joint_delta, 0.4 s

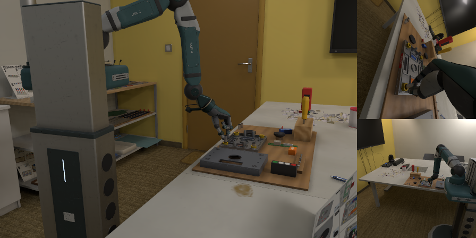R joints 62 60 116 -40 -31, 295 -454 63, -18 -31 -93, 79 -62 5, 2, tips 15 34 125, 16 58 126, 7 44 65. Torso joints 737. Base. Camera -902 -705 416, 91 35 -22, 36 -93 -1

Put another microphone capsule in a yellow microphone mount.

R499497490533488498t501510497i502490497m500500500 B500500500
